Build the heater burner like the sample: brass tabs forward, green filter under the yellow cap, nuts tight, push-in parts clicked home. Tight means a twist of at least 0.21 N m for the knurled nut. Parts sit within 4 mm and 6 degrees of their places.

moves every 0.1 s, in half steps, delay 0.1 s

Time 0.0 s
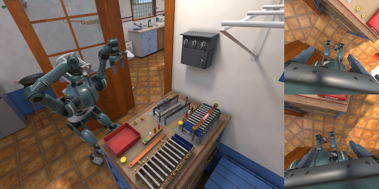C535 R389618442500600500458500409110e328598413 L438610501501600500459500409110e401592555

hold
R500496500 L500496500
R500488500e500488500 L500488500e500488500
R500478500e499476498 L500478500e501476502
R500468500e499466498 L500468500e499464503
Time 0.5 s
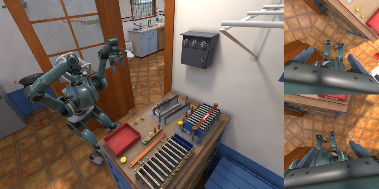C535 R389615442500600500458500409110e328597414 L438608501501600500459500409110e401591555

R500460500e500460500 L500460500e500460500
R500450500e502456504 L500450500e500458496
R500448500e502456504 L500448500e493456490
R500452500e502456504 L499452498e486454489
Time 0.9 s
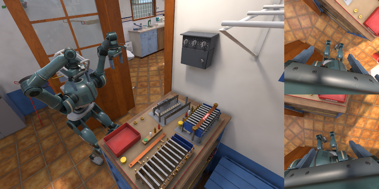C535 R389604442500600500458500409110e329586414 L438597501501600500459500409110e401580554

R500458500e501458502 L500456500e491456495
R500462500e499460498 L500462500e504460505
R500462500e501460497 L500462500e504460505
R500458500e500458500 L500460500e500458500
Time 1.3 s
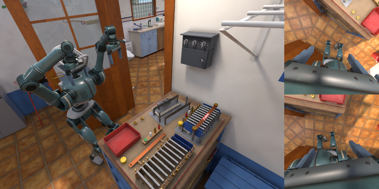C535 R389595442500600500458500409110e329577414 L438588501501600500459500409110e400571554

R500458500e499458503 L500458500e497458497
R500460500e500460500 L500460500e503460501
R500460500e501460497 L500460500e503460503
R500460500e499460498 L500460500e503460503
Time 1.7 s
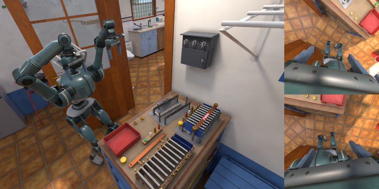C535 R389586442500600500458500409110e329567414 L438579501501600500459500409110e400562554

R500460500e500458500 L500458500e497458499
R500458500e499458503 L500458500e494458496
R500460500e500460500 L500462500e501460502
R500462500e501460497 L500462500e504462505
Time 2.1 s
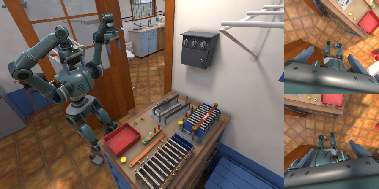C535 R389577442500600500458500409110e329558414 L438570501501600500459500409110e400553553

R500460500e499460498 L502460499e500460500
R500462500e499460498 L500462500e506462504
R500470500e497462497 L498470501e508462512
R500482500e496472495 L501480502e502470510
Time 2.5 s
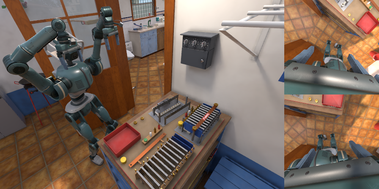C535 R389569442500600500458500409110e328550414 L438562501501600500459501409110e401544555

R500492500
hold
hold
hold
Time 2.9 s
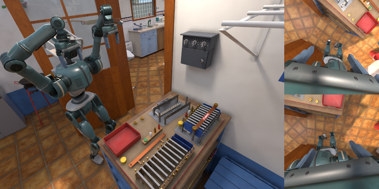C535 R389568441500600500458500409110e328548413 L438561501501600500459500409110e401542555

hold
B503500503
B511502511
B522504524
B533506536
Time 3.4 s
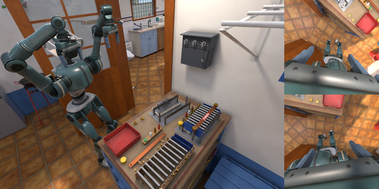C535 R392568442501600500460500408110e336548412 L440560502501600500461501408110e404542556

B543507547
B551509555
B557511562
B562513567
